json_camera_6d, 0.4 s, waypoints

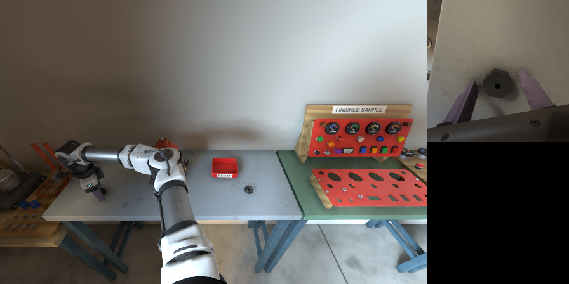R -474 209 705, 1 78 63, -58 -51 64, 62. Base. Camera 1472, 0 -78 -63
{"arm": {"position": [-0.474, 0.209, 0.705], "rotation": [-0.813, 0.370, -0.450, -0.582, -0.506, 0.637], "gripper": 0.062}, "base": [0.000, 0.000, 0.000]}

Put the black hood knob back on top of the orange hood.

{"arm": {"position": [-0.474, 0.211, 0.707], "rotation": [-0.812, 0.371, -0.451, -0.584, -0.506, 0.635], "gripper": 0.028}, "base": [0.000, 0.000, 0.000]}
